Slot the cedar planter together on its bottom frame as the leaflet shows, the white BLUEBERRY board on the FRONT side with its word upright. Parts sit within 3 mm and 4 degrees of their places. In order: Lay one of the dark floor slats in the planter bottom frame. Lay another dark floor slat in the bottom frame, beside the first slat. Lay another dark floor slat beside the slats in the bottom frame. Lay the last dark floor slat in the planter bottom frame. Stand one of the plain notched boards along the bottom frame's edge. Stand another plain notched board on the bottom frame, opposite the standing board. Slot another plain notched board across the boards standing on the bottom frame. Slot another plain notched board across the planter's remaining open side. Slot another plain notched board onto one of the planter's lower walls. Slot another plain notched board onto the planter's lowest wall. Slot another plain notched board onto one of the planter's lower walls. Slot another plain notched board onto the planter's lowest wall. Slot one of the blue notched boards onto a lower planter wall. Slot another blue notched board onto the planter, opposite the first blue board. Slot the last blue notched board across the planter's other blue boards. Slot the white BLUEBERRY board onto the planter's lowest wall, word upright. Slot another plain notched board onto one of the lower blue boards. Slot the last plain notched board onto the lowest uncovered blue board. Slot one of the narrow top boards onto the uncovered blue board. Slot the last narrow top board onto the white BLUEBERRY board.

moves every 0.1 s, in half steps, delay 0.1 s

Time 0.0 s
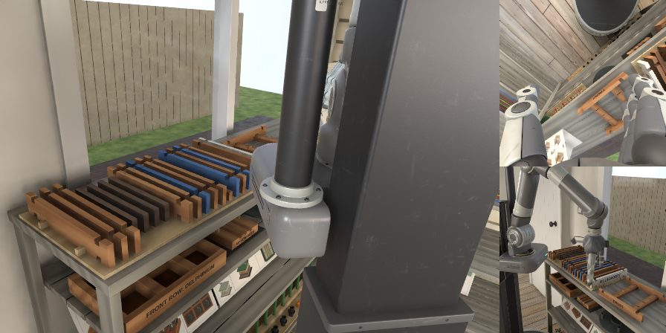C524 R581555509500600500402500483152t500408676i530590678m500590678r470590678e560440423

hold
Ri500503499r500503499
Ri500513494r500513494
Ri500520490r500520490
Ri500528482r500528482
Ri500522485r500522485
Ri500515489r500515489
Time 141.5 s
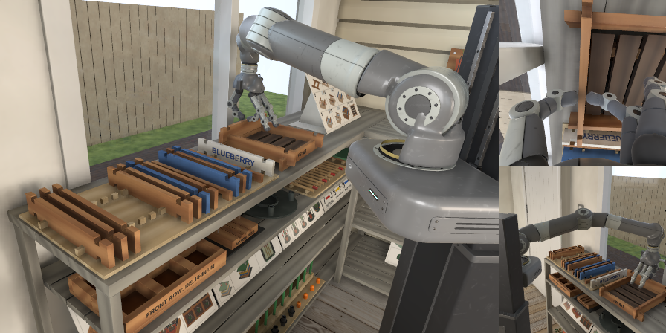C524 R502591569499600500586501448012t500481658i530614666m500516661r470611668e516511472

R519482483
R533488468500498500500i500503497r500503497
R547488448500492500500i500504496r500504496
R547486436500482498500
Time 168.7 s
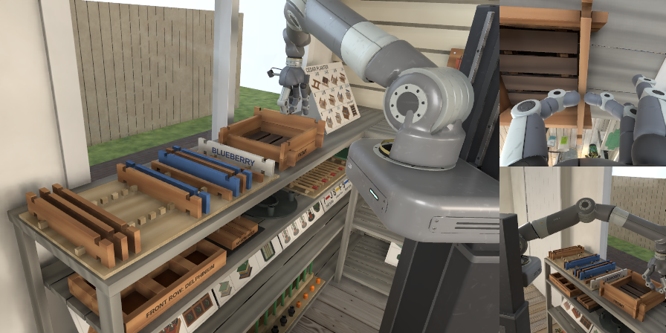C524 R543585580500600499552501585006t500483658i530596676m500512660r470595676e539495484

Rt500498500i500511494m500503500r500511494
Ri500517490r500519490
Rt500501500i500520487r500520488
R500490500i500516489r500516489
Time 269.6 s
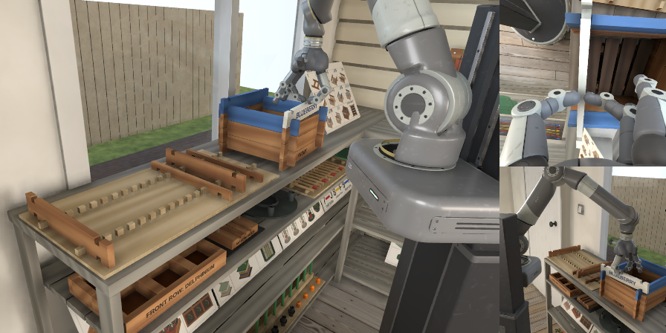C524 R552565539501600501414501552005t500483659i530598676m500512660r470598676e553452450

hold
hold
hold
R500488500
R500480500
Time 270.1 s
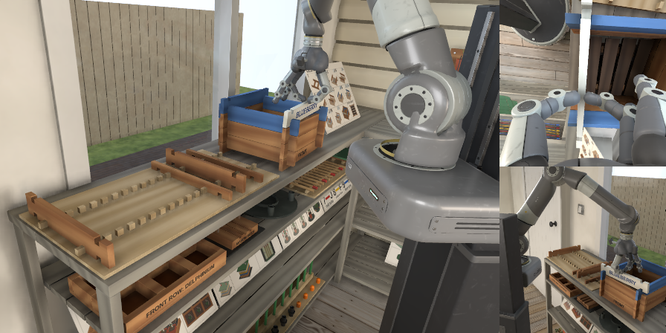C524 R552564539501600501414501552005t500483659i530598676m500512660r470598676e553452450

R502478500
R500484500500502500500
R500492500
R500496500
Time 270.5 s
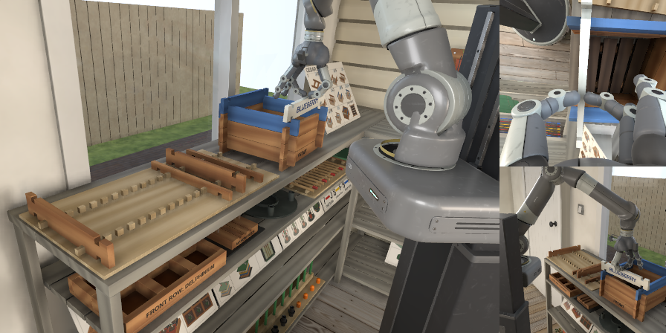C524 R552560539501600501415500552005t500483659i530598676m500512660r470598676e554451448

Rt500508495i500501499m500491495r500501499
hold
hold
R502502500i500498501r500498500
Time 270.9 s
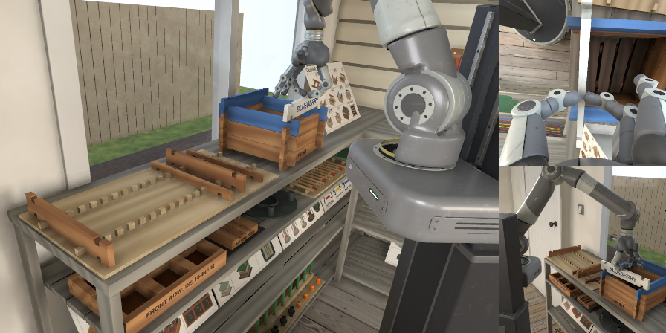C524 R552560539501600501415501552005t500484659i530598675m500512660r470598675e554451448

R504506503498498502500
R501508504i500497501r500497501
R499506504498500502500
R500504500
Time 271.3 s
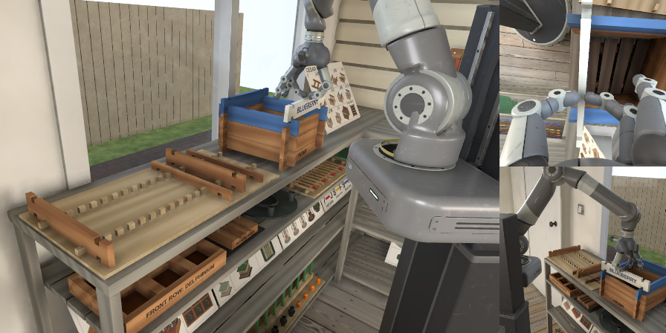C524 R552561540500600499414501552005t500484659i530596676m500512660r470596676e554451450

R505504497
hold
R500500500
hold
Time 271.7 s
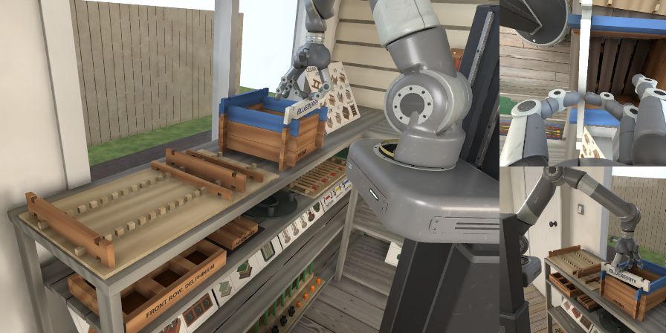C524 R553562539500600499414500552005t500484659i530595676m500512660r470595676e554451450

hold
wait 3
R500496500
R500490500
R500490500
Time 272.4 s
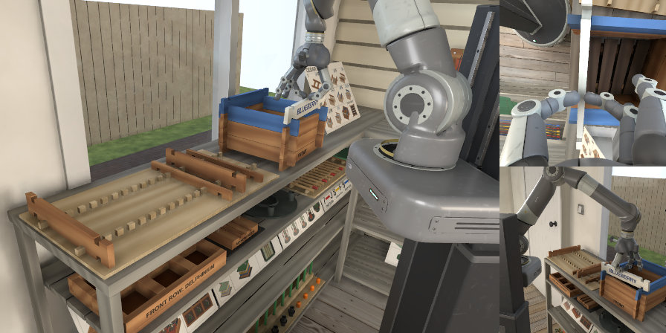C524 R552561540500600499414501552005t500484659i530595676m500512660r470595676e554451450

hold
hold
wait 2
R500500500498500502500
R500502500493500505500
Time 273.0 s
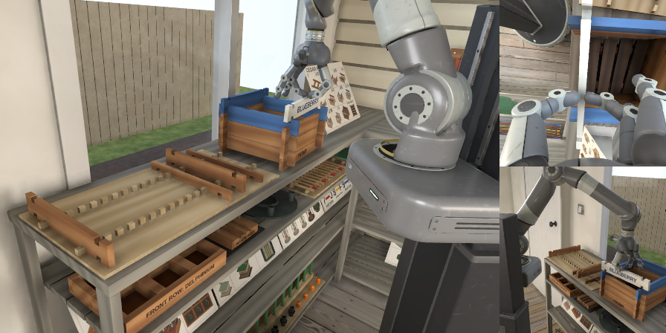C524 R552560540500600499415500552005t500484659i530595676m500512660r470595676e554451450

R500504502491500506500
R502504502493500505500
R498504500495498503500
R496506499
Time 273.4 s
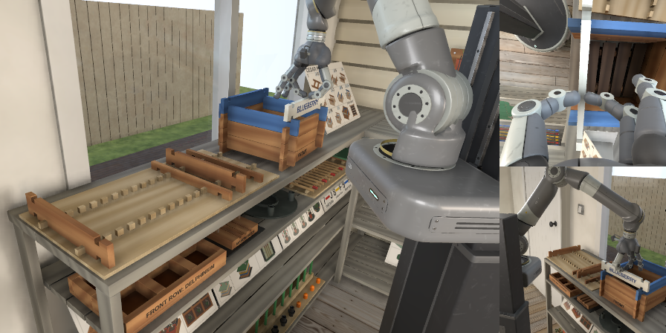C524 R552561540497600494414500552005t500484658i530595676m500512661r470595676e555453453

R498506502
R504504499
R500500500
R498502502
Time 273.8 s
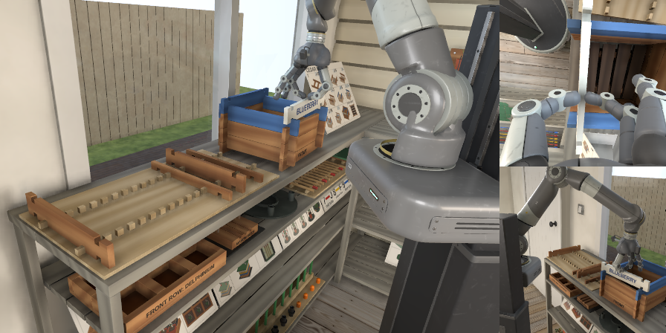C524 R552562540496600493414500551005t500484658i530595676m500513661r470595676e554453454

hold
hold
hold
hold
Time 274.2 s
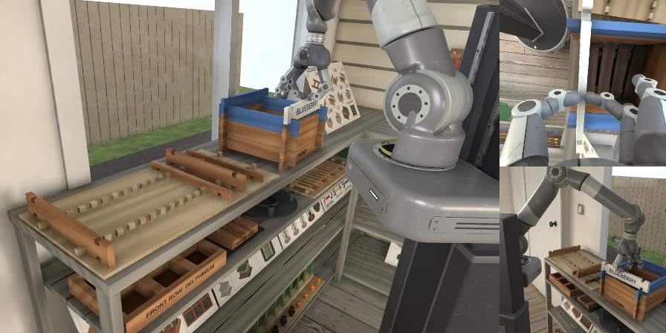C524 R552562540496600493414500551005t500484658i530595676m500513661r470595676e554454454

R502492500
R502486500
hold
hold
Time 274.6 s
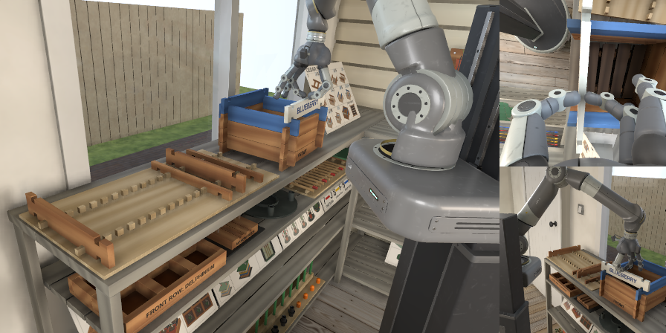C524 R552561540496600493414500551005t500484658i530595676m500513661r470595676e555453454

R500500500
hold
hold
R500500500498500502500
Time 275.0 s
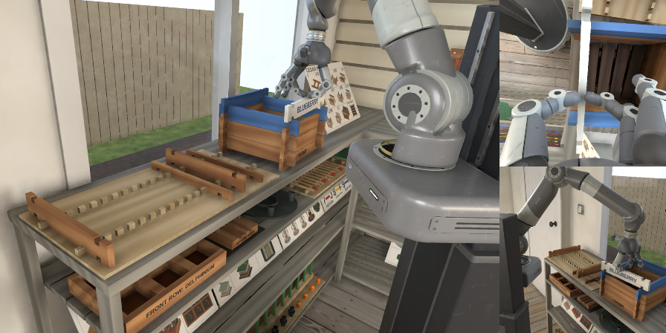C524 R552561540496600493414500551005t500484658i530595676m500513661r470595676e555453454

R502502500493500503500
R504502501491502504500
R504502501493502505500
R500504500495500503500
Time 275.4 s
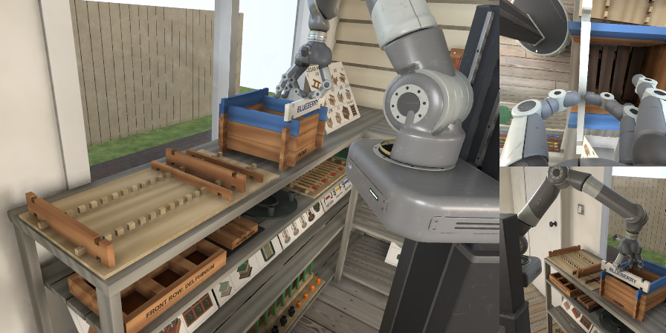C524 R552561540493599488415501552005t500484658i530595676m500513661r470595676e555454456

R498506502
R498506500
R505502497
R505500495
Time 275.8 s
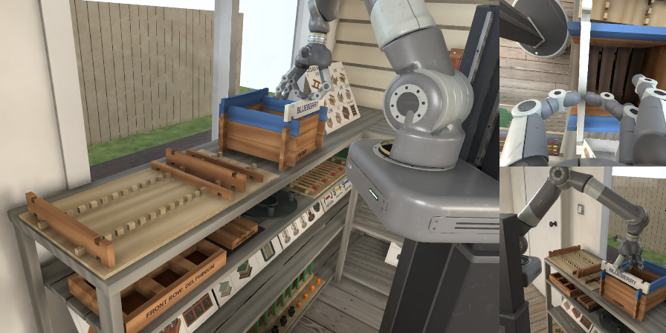C524 R552562540493599487415501552005t500484658i530595676m500513661r470595676e555456458

R500500500
R493502503
R498502502
R505502497
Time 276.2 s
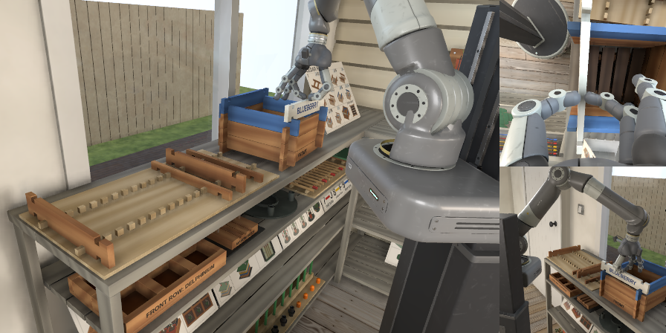C524 R552563540493599487415501552005t500484658i530595676m500513661r470595676e555456458

hold
R498502502
R495502503
R500502500
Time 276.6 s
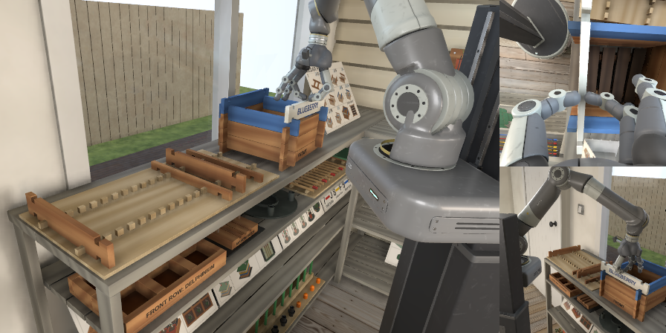C524 R552563540493599487415501552005t500484658i530595676m500513661r470595676e555456458

R505500497
R502502498t500506497i500499500m500489494
R498502502502500498500
R498502500
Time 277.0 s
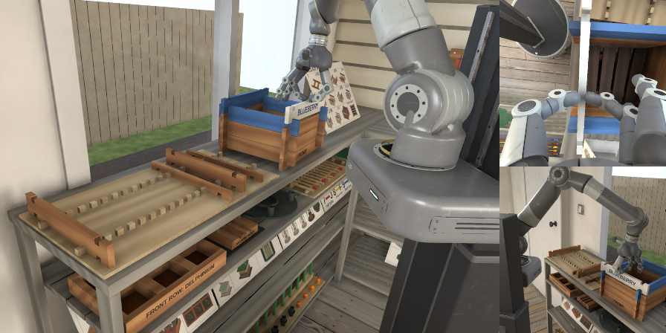C524 R553564540493599487415501552005t500484658i530595676m500513661r470595676e555456458

R503502496502500498500
R500502498
R496502501502500498500
R498502500
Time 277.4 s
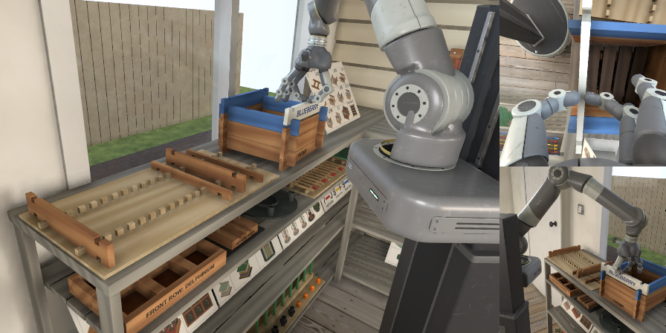C524 R552564540494599489415501552005t500484659i530594676m500512661r470595676e555455457

R503502496502500498500
R502504498
R498506500502500498500
R498508500
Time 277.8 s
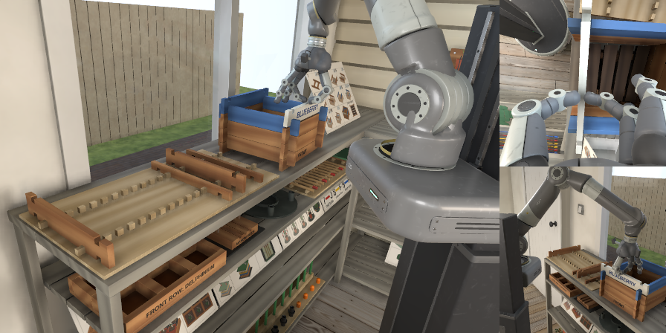C524 R553565539495599490415501552005t500484659i530594676m500512661r470595676e554455457

R500506500502500500500
R500504500
hold
hold
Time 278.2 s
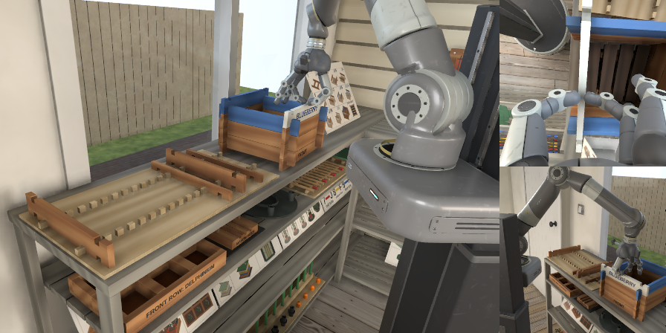C524 R552566539495599491415500552005t500484659i530594676m500512661r470595676e554455456

Rt500504498m500495497
Rt500500501m500499500
Rt500498500m500501500
Rt500497500m500503500
Rt500496500m500504500
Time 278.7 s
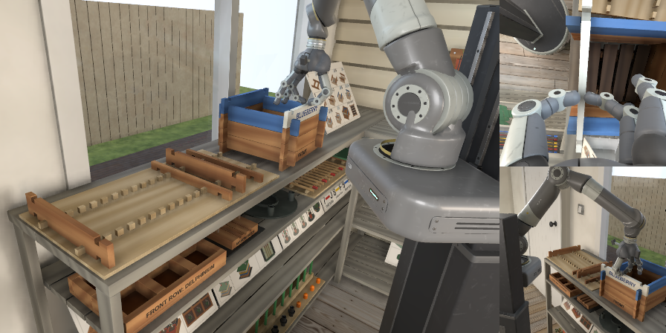C524 R552566540495599491414500552006t500483659i530594676m500512661r470595676e554455456

hold
Rt500499500i500513494m500503500r500512494
Rt500500499i500520489r500520489
R500488500t500501499i500517490m500501499r500520488
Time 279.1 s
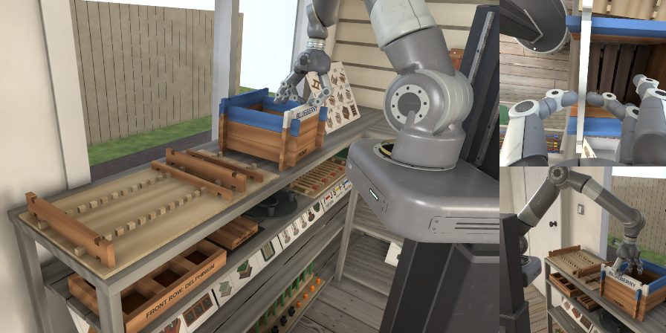C524 R552566540495599491414500552013t500480659i530601673m500516661r470601673e554455456

R500466500i500516489r500516489
R497444495i500513491r500511491
R492430490i500510492r500508493
R474428477500496500500
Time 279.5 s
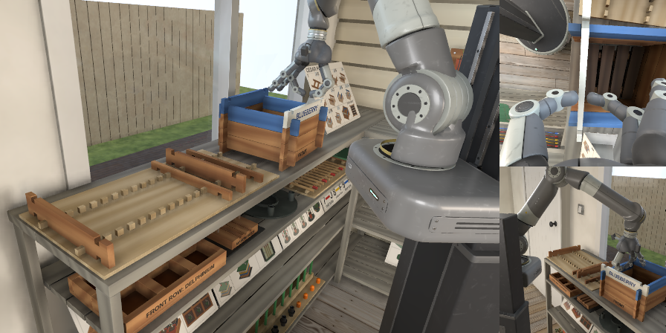C524 R552558539495599491414500552013t500481658i530622660m500517660r470621660e556453454

R450436454500488498500i500502498r500503498
R431452434500474498500i500503497
R423472426500458498500i500503497
R419494423502448498500i500505496
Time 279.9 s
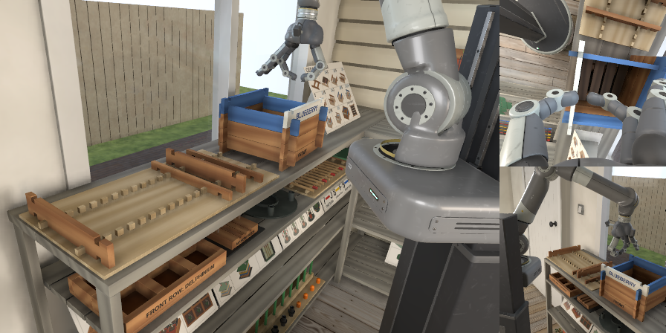C524 R540545528497600492408500539013t500481658i530621660m500517660r470625657e558446442

R415508423502444500500
R414520418502442500500
R416532419502440500500
R417542423504440501500
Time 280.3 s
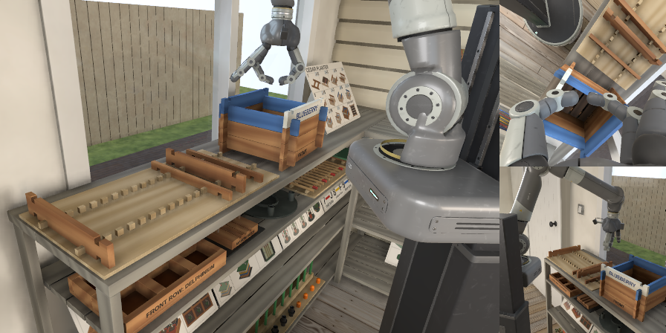C524 R521548510500600494400500495013t500481658i530623658m500517660r470625657e560442432

R421548426504442501500
R423556426502442502500
R426562429502442502500
R431568434503442505500
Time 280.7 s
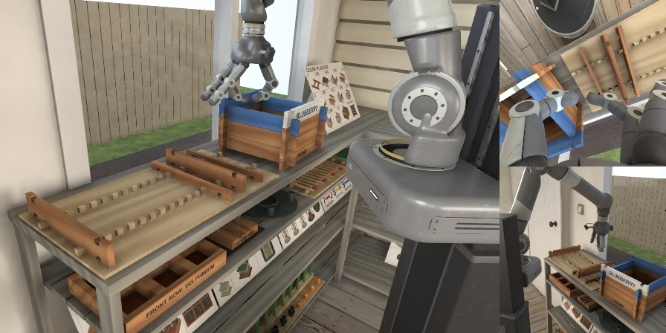C524 R504560494502600497413500451013t500481658i530623658m500517660r470625657e557442428

R434570438503444505500
R442570444501454504500
R450568452501468504500
R461560462501480504500
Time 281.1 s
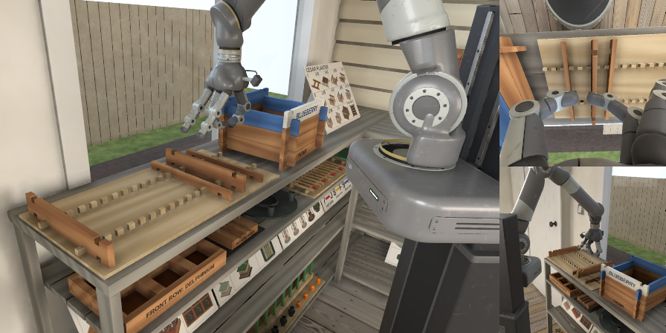C524 R490575480501600499438500422013t500481658i530623658m500517660r470625657e549446428

R472550474
R485542485
R495532495
R500520498
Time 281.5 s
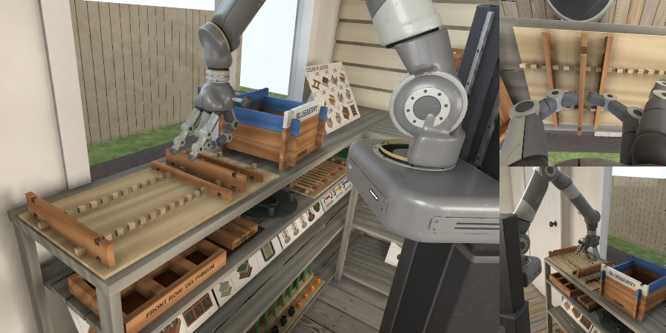C524 R484586475500600499443500418013t500481658i530623658m500517660r470625657e541449430

R502508500500500500500
hold
hold
R500500500
hold
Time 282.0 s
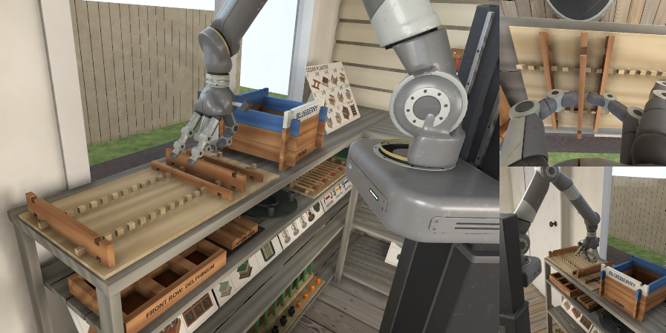C524 R484588475500600499443500418013t500481658i530623658m500517660r470625657e540450431

hold
R486510510
R472520519
R463526525
R462530527e460532517
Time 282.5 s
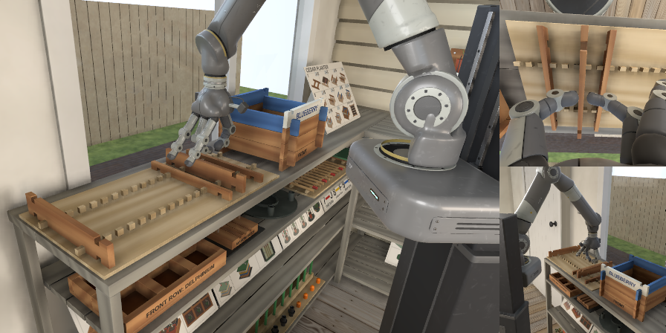C524 R481590477500600499443500418013t500481658i530623658m500517660r470625657e537453432

R472532521
R481530513
R491524506
R498518502
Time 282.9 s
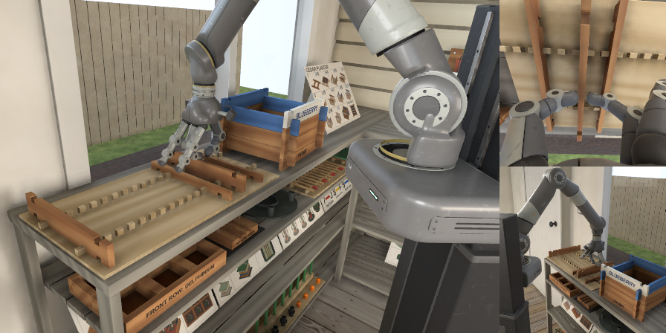C524 R475597482501600499443500418013t500481658i530623658m500517660r470625657e529460436

R500510500
hold
hold
Rt500504500i500501499m500496500
Rt500505500m500495500
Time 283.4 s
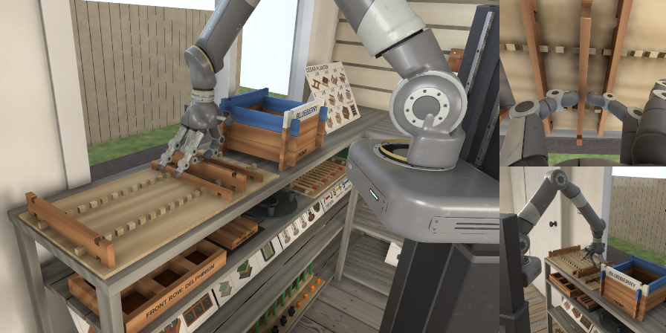C524 R474600482500600499443500418013t500481658i530623658m500517660r470625657e528461437

Rt500505500
Rt500504500m500495500
Rt500500499m500498499
Rt500502498i500500499m500495497r500498502
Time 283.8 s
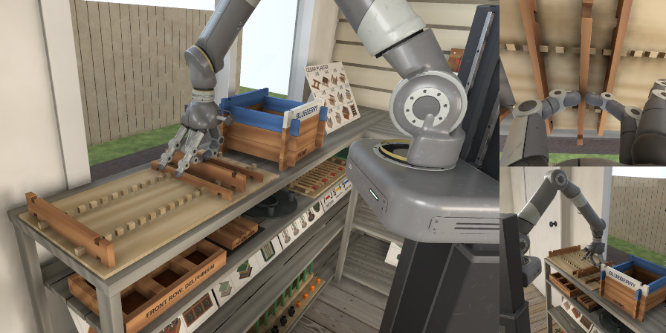C524 R474599482500600500443500418006t500485659i530623659m500514661r470625657e528461437

Rt500504496i500496503m500491494r500494505
Rt500505496i500493506m500491494r500492507
Rt500506497i500493505m500490495r500492507
Ri500495504r500492506
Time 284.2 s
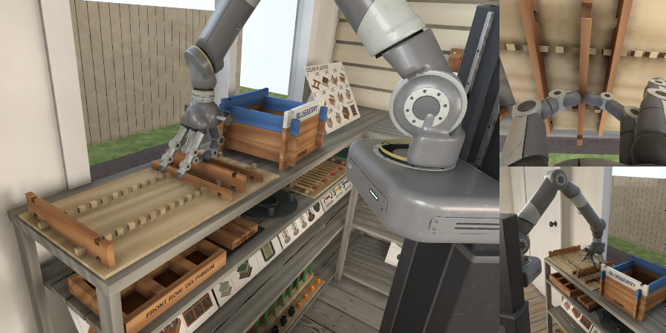C524 R474600482500600499443500418005t500484658i530616665m500513660r470620661e528461437

Ri500495503r500492506
Ri500494504r500493505
Rr500493505
R500496500i500494503r500496502
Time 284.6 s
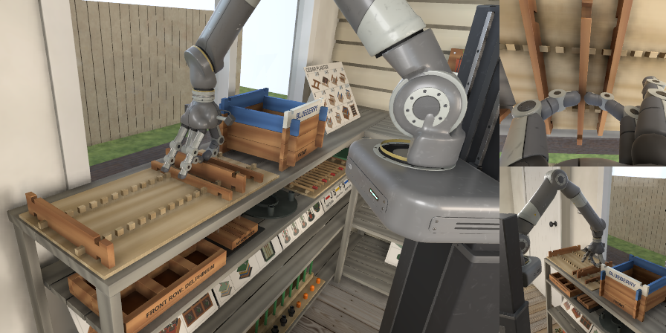C524 R474600482500600500443500418005t500484658i530609669m500513660r470611668e528461437

R500478500
R500454500
R502430500i500495503r500504497
R504416501i500494503r500506496
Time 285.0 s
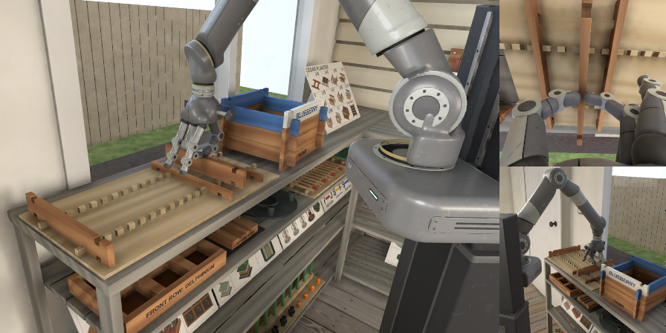C524 R474594482500600500443500418005t500484658i530603673m500513660r470602674e530458436

R519410510
R537408519
R556408535t500507496i500497501
R570412548500498500500
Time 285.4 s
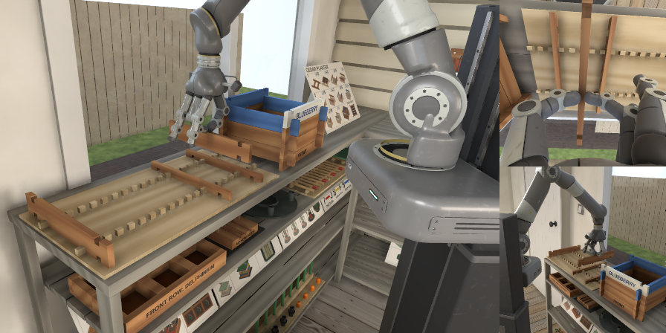C524 R478575484499600500443500418005t500484659i530597676m500512660r470603674e541450431

R576420559
R580426568498498498500
R579436576
R577444584500498498500
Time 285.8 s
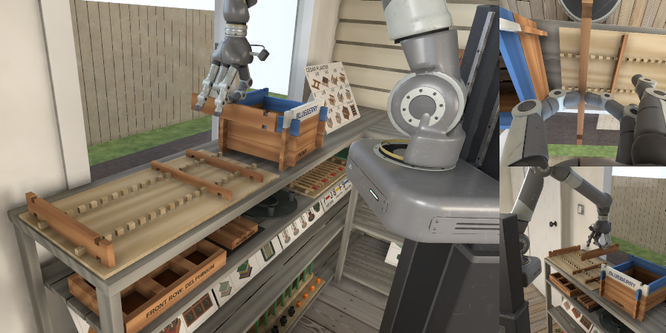C524 R495557497499600500444499417005t500484659i530595676m500513660r470603674e555444430

R576452590
R576458592
R572466600500498498500
R570474603
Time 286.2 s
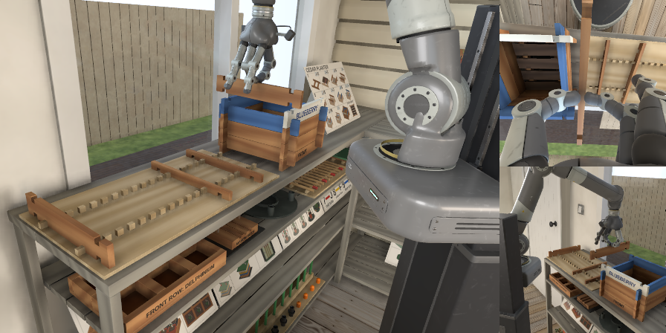C524 R512545516499600500445499416005t500484659i530595676m500513660r470603674e559444435

R565482606500498498500
R560488609
R558494613502498500500
R555502615502498500500
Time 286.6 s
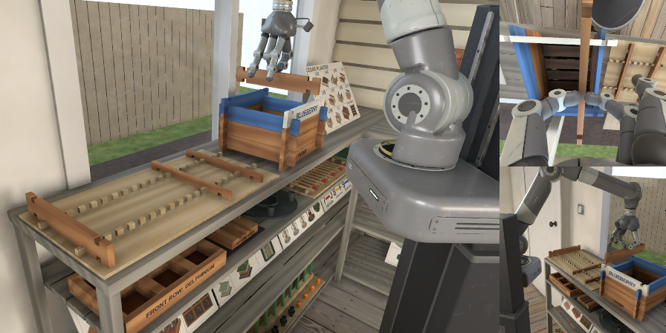C524 R526541539500600499447499415005t500484659i530595676m500513660r470603674e557450449

R549510613
R542516610502498500500
R532520596
R525524580
